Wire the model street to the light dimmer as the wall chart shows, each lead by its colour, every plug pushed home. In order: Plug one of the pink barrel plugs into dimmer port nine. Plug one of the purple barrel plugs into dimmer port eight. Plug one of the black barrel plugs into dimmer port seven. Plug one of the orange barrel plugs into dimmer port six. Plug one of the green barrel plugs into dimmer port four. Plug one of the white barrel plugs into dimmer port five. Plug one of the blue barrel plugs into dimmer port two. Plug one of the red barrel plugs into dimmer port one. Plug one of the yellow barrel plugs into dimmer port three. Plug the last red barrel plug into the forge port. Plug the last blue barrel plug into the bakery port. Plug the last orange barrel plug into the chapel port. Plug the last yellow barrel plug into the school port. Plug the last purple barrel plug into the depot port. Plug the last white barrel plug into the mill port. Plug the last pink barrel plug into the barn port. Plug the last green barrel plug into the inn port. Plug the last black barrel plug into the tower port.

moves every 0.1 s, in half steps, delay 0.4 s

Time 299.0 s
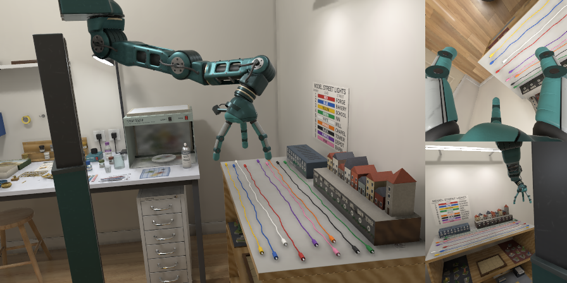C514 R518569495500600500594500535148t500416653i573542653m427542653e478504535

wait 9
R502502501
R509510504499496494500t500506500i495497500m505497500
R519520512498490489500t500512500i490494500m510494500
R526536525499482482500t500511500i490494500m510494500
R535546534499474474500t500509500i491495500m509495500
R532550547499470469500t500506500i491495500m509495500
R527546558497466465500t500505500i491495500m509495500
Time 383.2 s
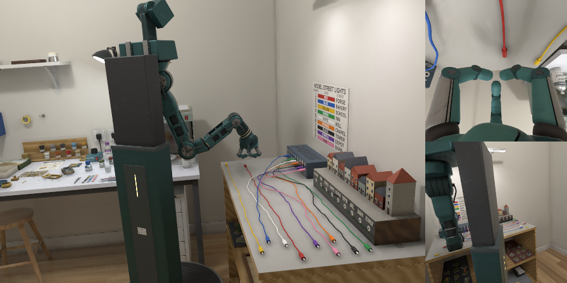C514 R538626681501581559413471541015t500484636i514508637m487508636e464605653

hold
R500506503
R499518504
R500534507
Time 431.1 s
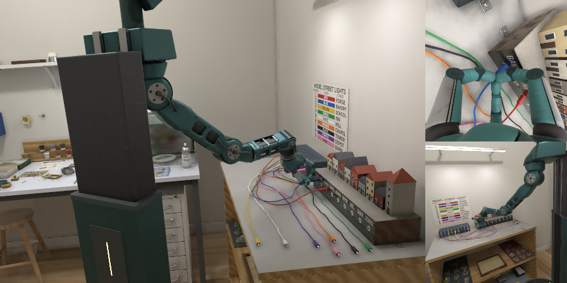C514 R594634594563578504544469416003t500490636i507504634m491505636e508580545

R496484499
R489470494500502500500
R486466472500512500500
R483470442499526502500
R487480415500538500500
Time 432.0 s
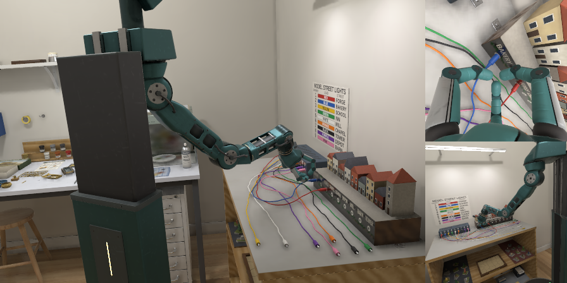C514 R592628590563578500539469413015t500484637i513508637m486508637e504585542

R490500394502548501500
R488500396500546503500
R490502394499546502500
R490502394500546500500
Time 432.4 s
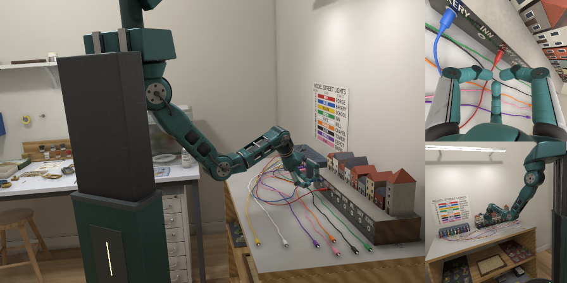C514 R589626565558579478505470405015t500484637i513508637m486508637e498592534

R490502394500546500500
R490500394499546502500
R490502394500548503500
R490502397500546503500
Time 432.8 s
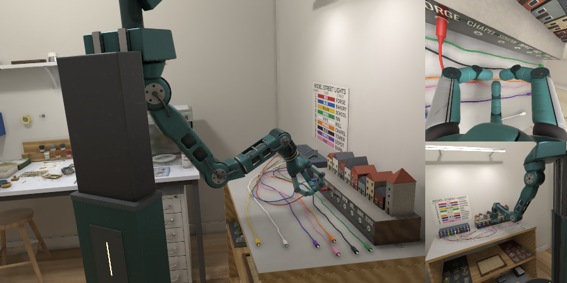C514 R586626541546580461472471408015t500484637i513508637m486508637e495595528

R491502403499542502500
R493502420500536500500
R495500441500526500500
R497500468500514500500
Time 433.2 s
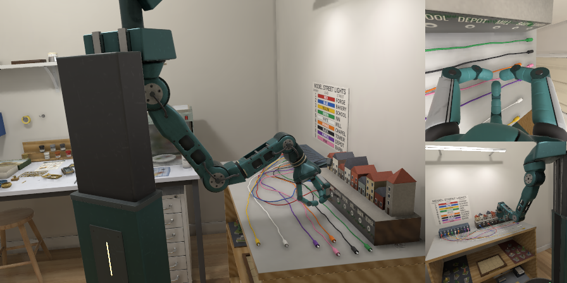C514 R584626518529581448443471423015t500484637i513508637m486508637e496596522

hold
hold
hold
hold
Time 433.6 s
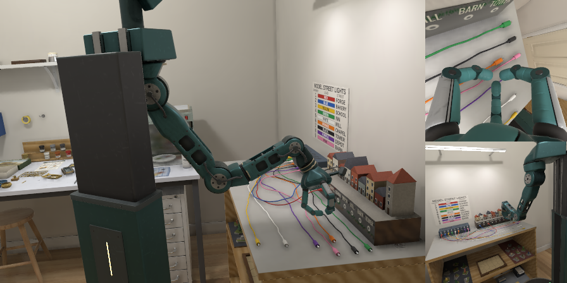C514 R582627501514581443426471440015t500484637i513508637m486508637e498595517

R500512493500504500500
R504524485500510500500
R505538476500516500500
R506546472500518500500
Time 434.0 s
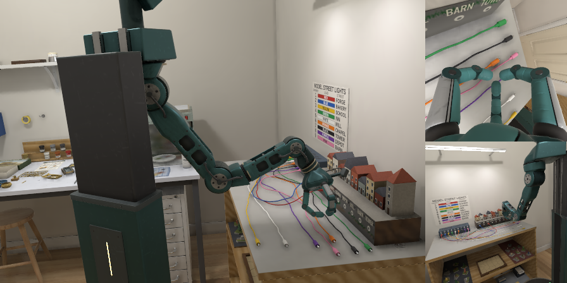C514 R581627499512581443423471443015t500484637i513508637m486508637e498595517

R504546478500514500500
R502538487500508500500
R501530496
R500524500
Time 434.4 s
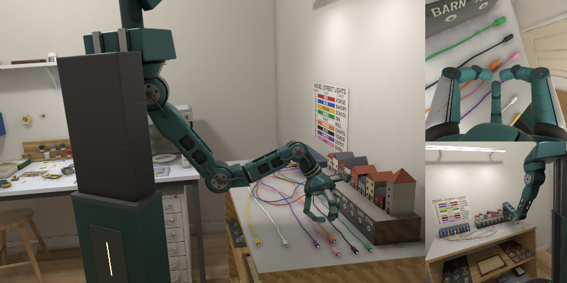C514 R582632496508581442420471448015t500484637i513508637m486508637e499594516

R500516500
hold
R500508500t500506500i496497500m503498501
hold
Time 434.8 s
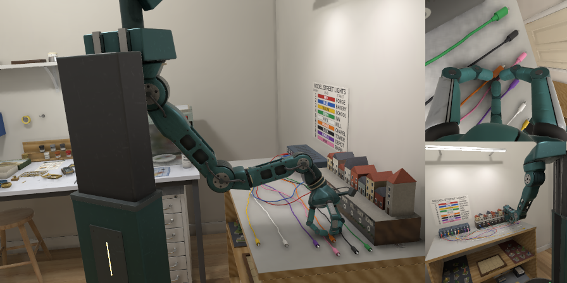C514 R583640492503581442416470455015t500484637i513508637m486508637e500594515

Ri495497500m504498501
R501508498498500499500t500505499i495497499m504498500
Rt500501499i499499499m501500499
Rt500505496i494497496m505497496
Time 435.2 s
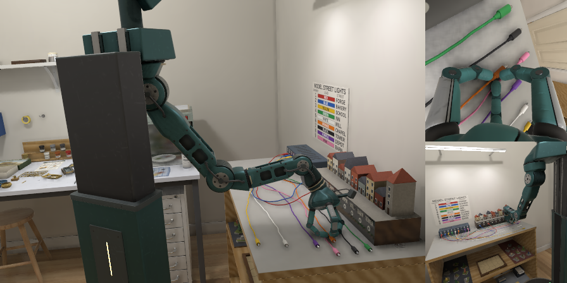C514 R582641492503581442416471454013t500486637i513507637m487507636e500594515

Rt500505496i494496496m506496495
Rt500506496i493496496m507496495
Rm508495495
Rt500506496i495497497m508496495
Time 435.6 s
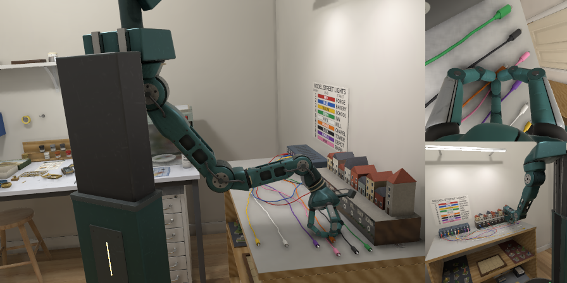C514 R583641492504581441416471454006t500490638i510506637m489506637e500594515

Rt500507495m508495494
R501498498i494497496m509495494
R501482498
R501460506498496499500t500509494i493496495m510494492
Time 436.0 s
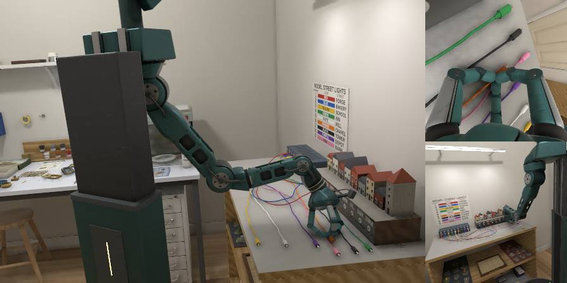C514 R582642492503581442416471454002t500491637i506503634m490506636e500594515

R498438519498486499500t500508495i494496496m509495493
R498440536500474500500
R501460556498460499500t500509494i493496495m510494492
R502480567498450499500t500510493i492495494m512493491
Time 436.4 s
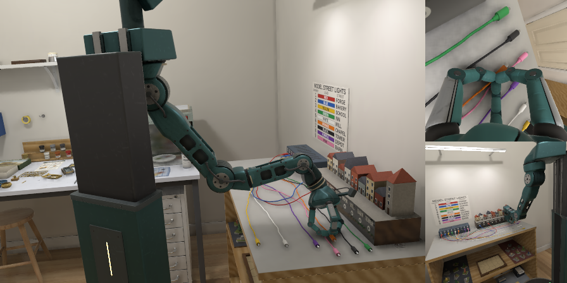C514 R583639492503581441416470454001t500491637i506503634m491505637e500594515

R501490571498446499500t500511492i491495492m513493489
R503490570498446499500i490494492m513492489
R500492570498448499500
R501494568500448500500
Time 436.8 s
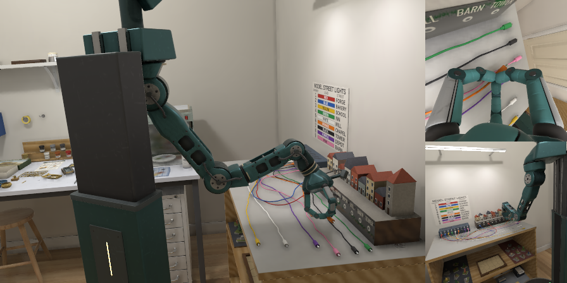C514 R583629502518580443429471436001t500491637i506503635m491505637e498595517

R501498568500446500500
R504500568498446499500
R504502568498446499500
R501504568500448500500
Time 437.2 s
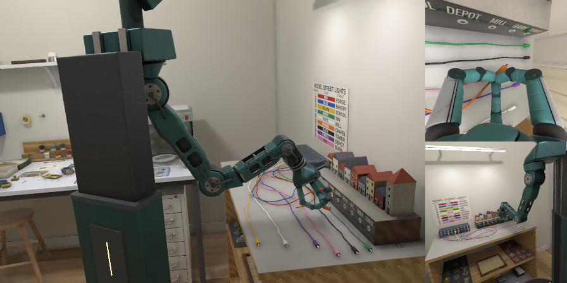C514 R584627517540579454460471413001t500491637i506503635m491505637e493598519

R501504568500448500500
R504506568498446499500
R507508568498446499500
R515512559500454500500
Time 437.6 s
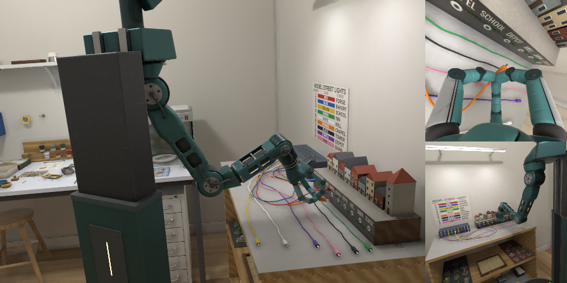C514 R585626533556578473497470405001t500491637i506503635m491505637e491599520

R526520545500466500500
R534522528501478498500t500510493i492495494m512493491
R533520513t500509494i493496495m511494492
R523514502t500510493i492495493m512493490
